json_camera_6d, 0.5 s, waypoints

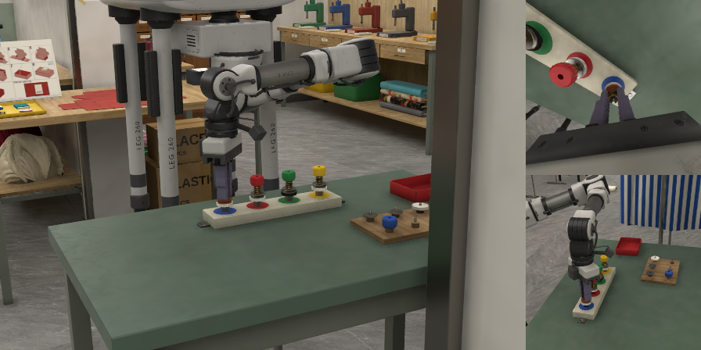R -79 36 1504, 2 97 26, -28 25 -93, 15. Base. Camera 500, -3 -96 -27
{"arm": {"position": [-0.079, 0.036, 1.504], "rotation": [0.959, 0.050, -0.279, -0.283, 0.253, -0.925], "gripper": 0.015}, "base": [0.000, 0.000, 0.000]}

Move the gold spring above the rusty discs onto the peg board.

{"arm": {"position": [-0.076, 0.002, 1.493], "rotation": [0.959, 0.051, -0.279, -0.283, 0.253, -0.925], "gripper": 0.009}, "base": [0.000, 0.000, 0.000]}
